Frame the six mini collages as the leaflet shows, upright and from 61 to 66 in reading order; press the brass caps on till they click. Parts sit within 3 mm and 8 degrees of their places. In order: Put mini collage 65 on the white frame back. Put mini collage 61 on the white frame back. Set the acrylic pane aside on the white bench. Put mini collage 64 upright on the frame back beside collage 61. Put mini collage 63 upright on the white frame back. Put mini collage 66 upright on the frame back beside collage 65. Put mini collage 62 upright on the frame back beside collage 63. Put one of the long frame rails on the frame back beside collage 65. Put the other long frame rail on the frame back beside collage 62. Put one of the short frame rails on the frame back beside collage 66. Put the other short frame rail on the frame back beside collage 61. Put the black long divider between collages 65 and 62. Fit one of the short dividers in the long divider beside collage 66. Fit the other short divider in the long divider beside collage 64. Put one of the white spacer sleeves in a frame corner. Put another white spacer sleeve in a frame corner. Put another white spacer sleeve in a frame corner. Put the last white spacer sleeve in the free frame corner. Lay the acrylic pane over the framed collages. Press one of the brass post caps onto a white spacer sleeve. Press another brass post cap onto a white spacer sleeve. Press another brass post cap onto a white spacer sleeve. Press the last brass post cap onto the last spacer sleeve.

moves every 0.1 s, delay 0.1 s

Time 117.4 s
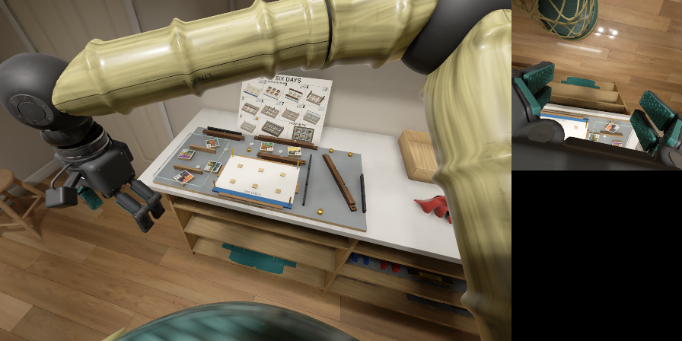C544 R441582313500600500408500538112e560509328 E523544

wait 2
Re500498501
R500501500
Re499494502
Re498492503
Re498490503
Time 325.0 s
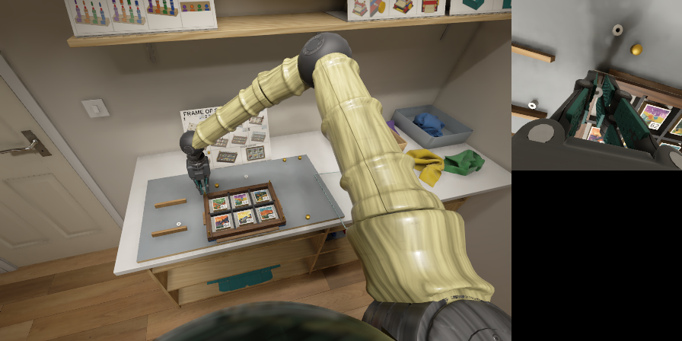C544 R447670405500600500597500524011e540539383 E476544

R500505500
R500506500
R500505500
R500506500
R499506500
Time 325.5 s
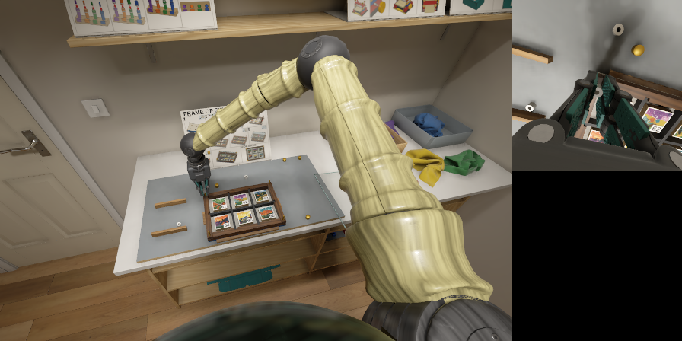C544 R447673405500600500597500524011e539541383 E476544

R500508500
R500510499
R500509499
R500507500
R500504500
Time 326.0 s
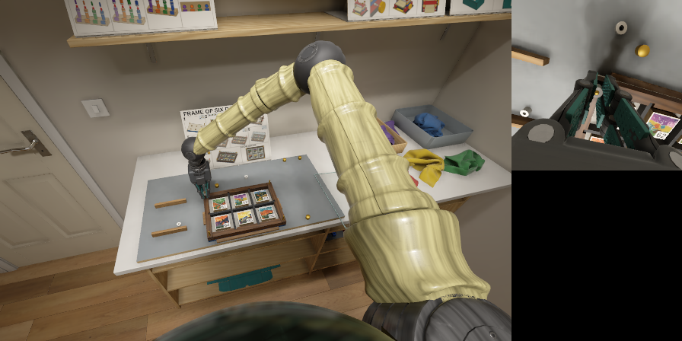C544 R447677405500600500597500524011e538544383 E476544

R500503500
hold
hold
hold
R500499500500500500511
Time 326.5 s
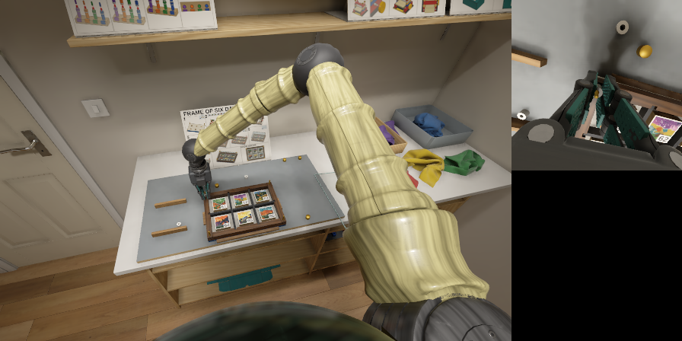C544 R447679406500600500597500524011e537544384 E476544

hold
hold
hold
R499495499
R499487499
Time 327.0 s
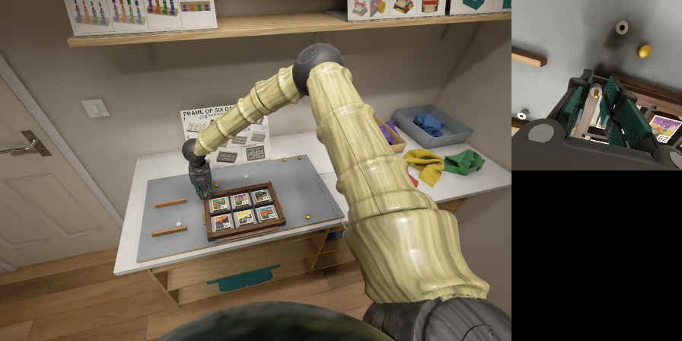C544 R447678405500600500597500524022e538544384 E476544

R499482504
R499483511
R497489525500500500517
R494496542
R493506546
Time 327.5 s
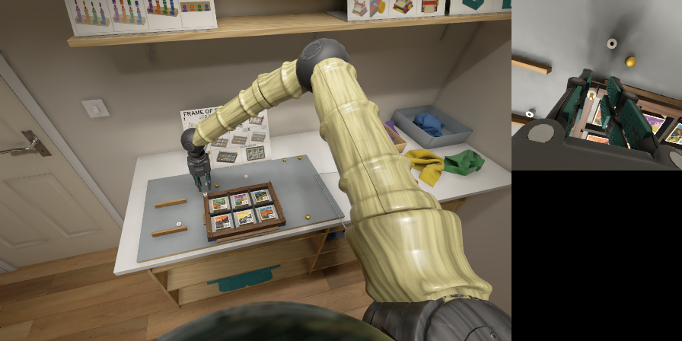C544 R446671416500600500597500524038e539544384 E476544

R495517537
R497521523500500500500
R498519510
R499513502
hold
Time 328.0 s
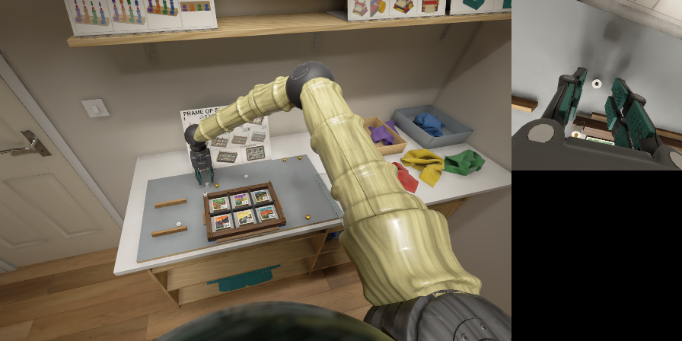C544 R444680427500600500597500524039e534555385 E476544

hold
hold
R500507500501500500486
R500515500
R500517499
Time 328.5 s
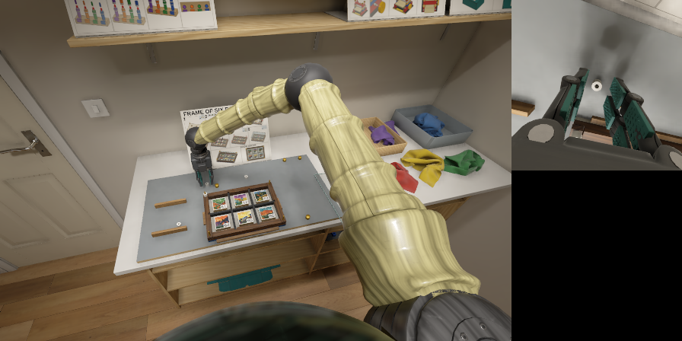C544 R444683427500600501597500524025e534556385 E476544

R500512499
R500507499
hold
hold
R500499500500500500475
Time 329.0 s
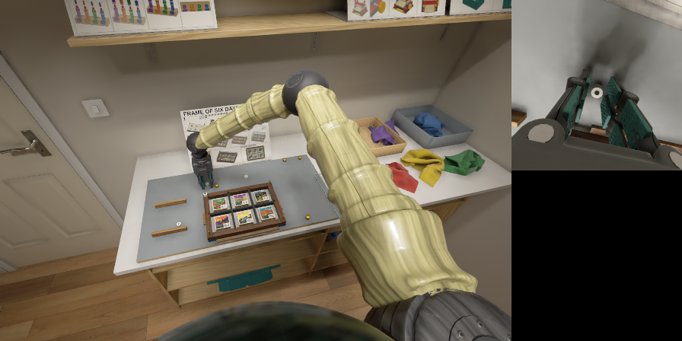C544 R444687427500600501597500524025e533559385 E476544

hold
hold
hold
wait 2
R500490499
R501478499e504481498
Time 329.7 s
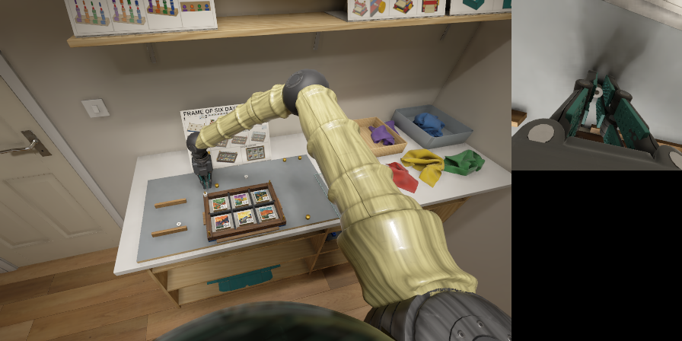C544 R444686427500600501597500524011e533558385 E476544

R508463499e513472498
R518455498
R533459498
R546471497
R554483497
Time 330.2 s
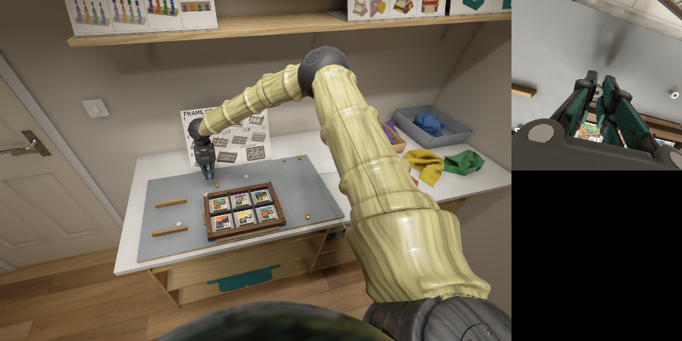C544 R454667427499600501597500524011e549542384 E476544

R557491496
R558496496
R558499496
R558501496499500499500
R558501496
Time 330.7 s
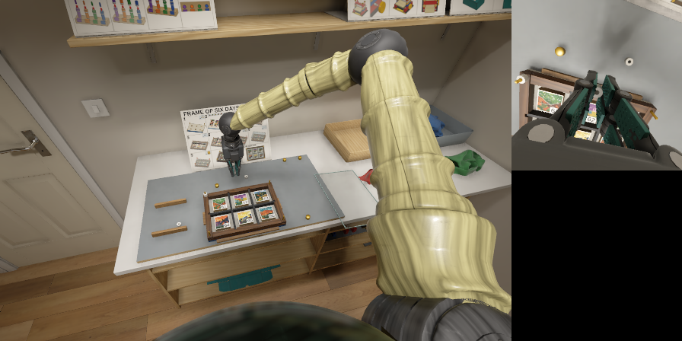C544 R485664425499600501597500524011e576536380 E476544

R558502496
R555503496
R547507496
R536510497
R521512498
